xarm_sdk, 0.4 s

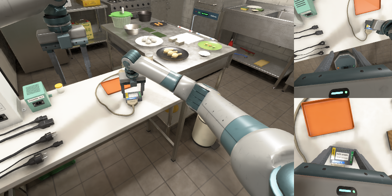R 794 -292 19, 27 -8 -96, -27 -96 0, 91. L 677 -37 276, 0 0 -100, 0 -100 0, 78. Camera 133 -40 587, 68 -35 -65, -46 -89 0
right.set_servo_cartesian([793.8, -291.8, 19.0, 179.8, -16.1, -15.7])
right.set_gripper_position(602)
left.set_servo_cartesian([676.8, -37.2, 275.8, -179.8, 0.2, 0.1])
left.set_gripper_position(517)

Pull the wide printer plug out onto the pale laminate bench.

right.set_servo_cartesian([793.9, -291.8, 31.2, 179.7, -16.1, -15.7])
right.set_gripper_position(535)
left.set_servo_cartesian([681.7, -60.0, 259.2, -180.7, -6.2, -1.4])
